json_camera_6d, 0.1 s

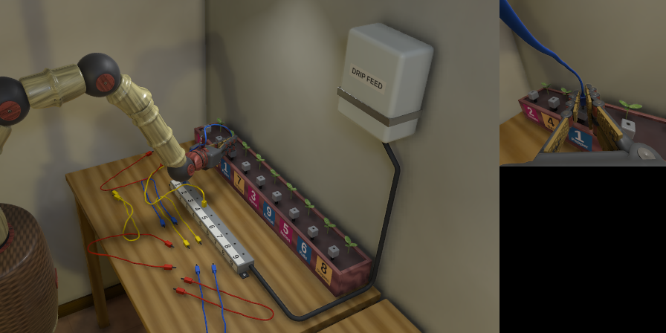R -68 -86 1874, 51 -33 79, 85 30 -42, 12. Base. Camera 1141, 3 -83 -56
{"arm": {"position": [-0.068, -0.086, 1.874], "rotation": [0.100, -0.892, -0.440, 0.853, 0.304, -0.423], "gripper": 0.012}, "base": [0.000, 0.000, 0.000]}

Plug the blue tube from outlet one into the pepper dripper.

{"arm": {"position": [-0.068, -0.082, 1.877], "rotation": [0.100, -0.893, -0.440, 0.853, 0.304, -0.424], "gripper": 0.000}, "base": [0.000, 0.000, 0.000]}
